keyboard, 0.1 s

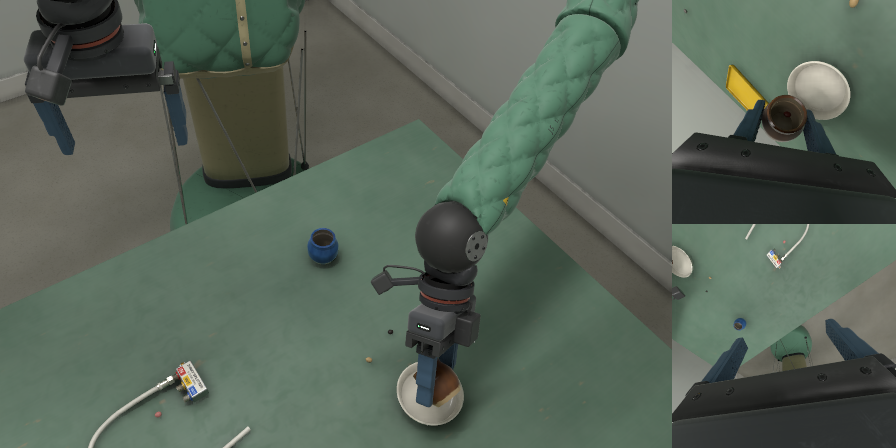R -222 434 463, 0 100 0, -99 0 -14, 110. L 145 736 311, -3 81 -58, 58 49 65, 52. Camera 817, 1 78 62, 100 -2 0

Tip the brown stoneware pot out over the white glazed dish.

L> d2 f5 s2 k2 e1 l3 x10
